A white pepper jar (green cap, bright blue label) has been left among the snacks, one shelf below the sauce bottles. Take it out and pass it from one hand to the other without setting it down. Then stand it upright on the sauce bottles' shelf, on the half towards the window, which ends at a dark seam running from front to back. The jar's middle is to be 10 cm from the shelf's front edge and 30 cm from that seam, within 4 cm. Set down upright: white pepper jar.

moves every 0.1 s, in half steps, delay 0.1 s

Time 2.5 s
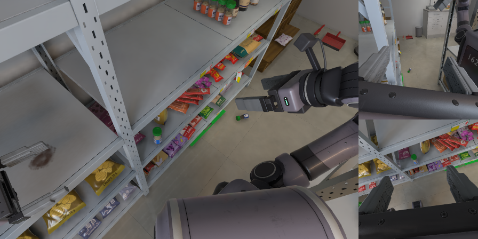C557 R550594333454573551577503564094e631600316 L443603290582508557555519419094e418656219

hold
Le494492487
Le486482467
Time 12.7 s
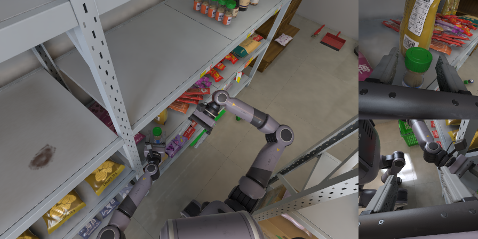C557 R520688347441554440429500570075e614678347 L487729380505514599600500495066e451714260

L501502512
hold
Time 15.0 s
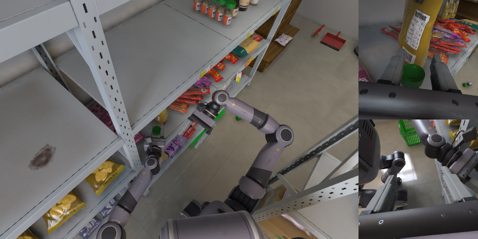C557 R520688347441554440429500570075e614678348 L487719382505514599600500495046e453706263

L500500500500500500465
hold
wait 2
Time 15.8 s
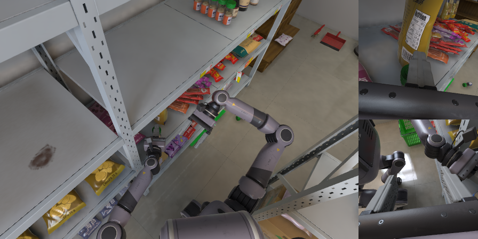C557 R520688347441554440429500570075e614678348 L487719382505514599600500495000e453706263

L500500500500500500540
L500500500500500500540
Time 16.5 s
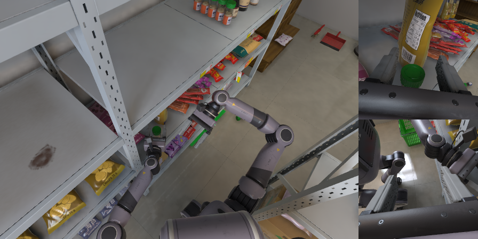C557 R520688347441554440429500570075e614678348 L487719382505514599600500495066e453706263

L497530505
L496538507500502500500
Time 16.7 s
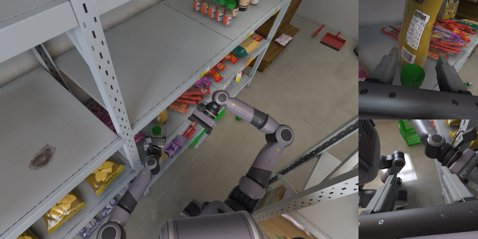C557 R520688347441554440429500570075e614678348 L487720382506514599600500494066e453706263

L498534507
L497530505502502499500
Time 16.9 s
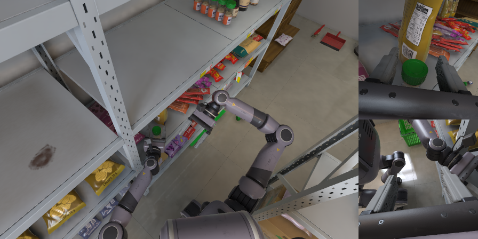C557 R520688347441554440429500570075e614678348 L486724383507514599600500493066e454709263

L499524502
L498516501
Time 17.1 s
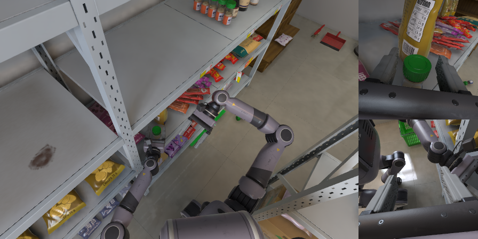C557 R520688347441554440429500570075e614678348 L486727384507514599600500493066e455712263

hold
hold
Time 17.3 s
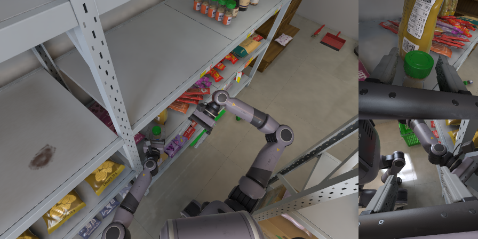C557 R520688347441554440429500570075e614678348 L486729384508513599600500492066e455714263

hold
L500500500500500500460
L500500500500500500460
L500500500500500500460
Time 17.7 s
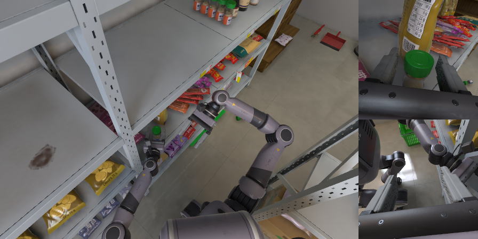C557 R520688347441554440429500570075e614678348 L486729384508513599600500492066e455714263

hold
L500500500500500500460
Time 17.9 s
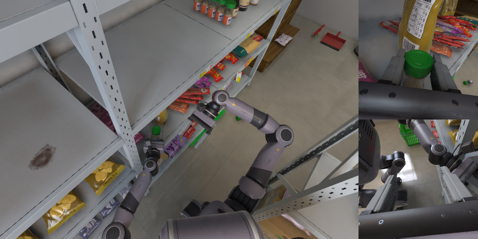C557 R520688347441554440429500570075e614678348 L486729384507513599600500493045e455714263

L500500500500500500490
L500490500500500500490
L500470500500500500490
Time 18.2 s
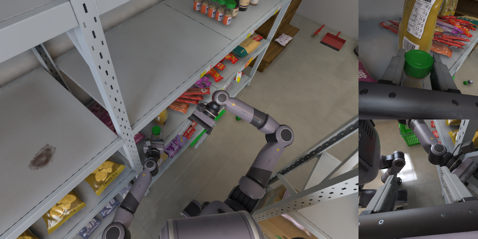C557 R520688347441554440429500570075e614678348 L486729384507513599600500493045e455714263

L500454500
L502450499
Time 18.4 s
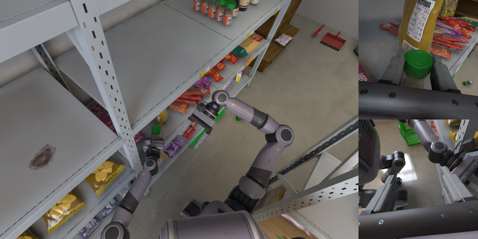C557 R520688347441554440429500570075e614678348 L486725384507513599600500493045e455712263

L500462500
hold
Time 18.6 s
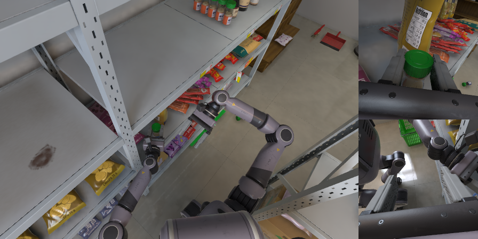C557 R520688347441554440429500570075e614678348 L486720384507513599600500493045e454708263

L500496500
hold
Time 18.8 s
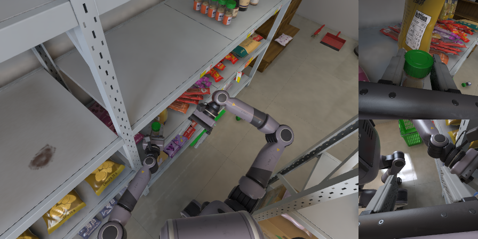C557 R520688347441554440429500570075e614678348 L486719384507513599600500493045e453706263

hold
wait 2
L508490479500508500500
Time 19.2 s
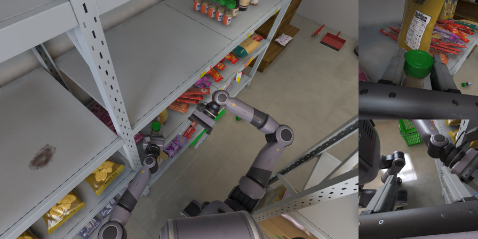C557 R520688347441554440429500570075e614678348 L486719384507513599600500493045e453706263

L517480453500516500500
L525466428501522502500
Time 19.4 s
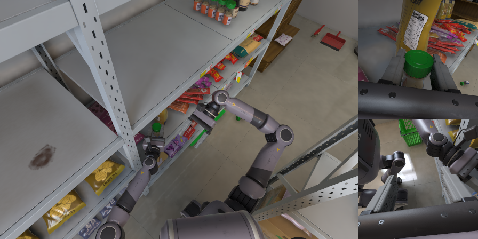C557 R520688347441554440429500570075e614678348 L487718381511513599599500489045e452705263

L535460415501528502500
L539454405500532500500
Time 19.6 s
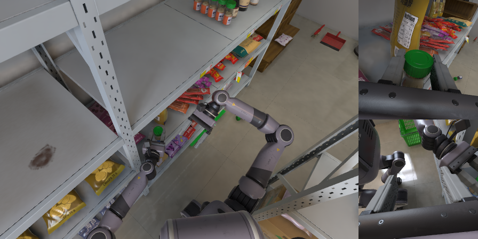C557 R520688347441554440429500570075e614678348 L490714373519513597598500481045e445703259

L542450402500536500500
L543446400500538500500
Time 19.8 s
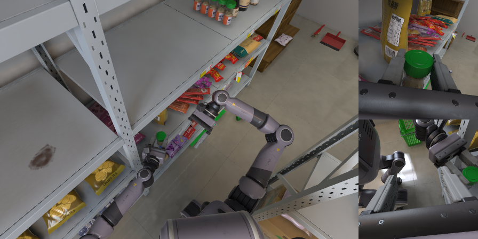C557 R520688347441554440429500570075e614678348 L494710363530513595595500470045e438698253

L545444403498538501500
L544442408500536500500
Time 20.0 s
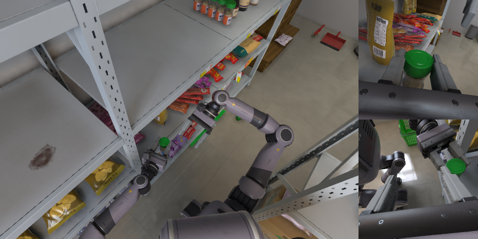C557 R520688347441554440429500570075e614678348 L498704353542513590591500457045e433692248

L540446415501534502500
L534454430500530500500
